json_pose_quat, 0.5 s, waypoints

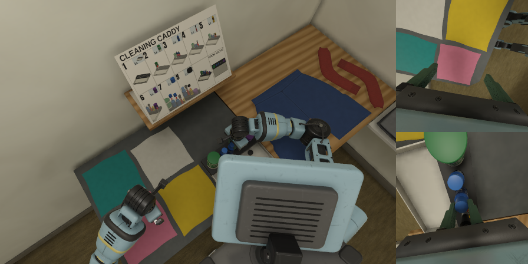R 482 -264 125, 1 0 -100, 100 0 1, 27. L 436 202 285, 0 0 -100, -100 0 0, 110. Base. Camera 259 123 1210, 32 -24 -92, -60 -80 0
{"right": {"position": [0.482, -0.264, 0.125], "rotation": [0.002, 0.706, 0.708, 0.002], "gripper": 0.027}, "left": {"position": [0.436, 0.202, 0.285], "rotation": [0.002, -0.706, 0.708, 0.001], "gripper": 0.110}, "base": [0.000, 0.000, 0.000]}

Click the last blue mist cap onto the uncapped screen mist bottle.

{"right": {"position": [0.481, -0.264, 0.123], "gripper": 0.042}}
